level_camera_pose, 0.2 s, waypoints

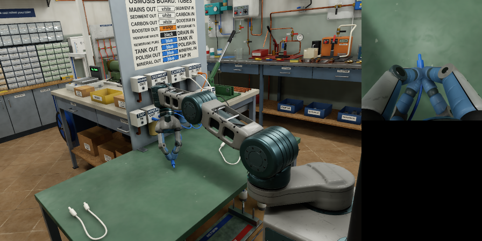R -77 481 927, 5 87 -49, -76 35 55, 1, tips 0 -8 158, 11 0 158, 0 12 157, -13 0 157. Base. Camera 538, -3 34 94, 100 8 0
R481620482505587451424535555001t500500500i500500500m500500500r500500500 B500500500

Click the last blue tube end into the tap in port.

R484617479506586450425537555000t500510494i485500492m500487493r513500493
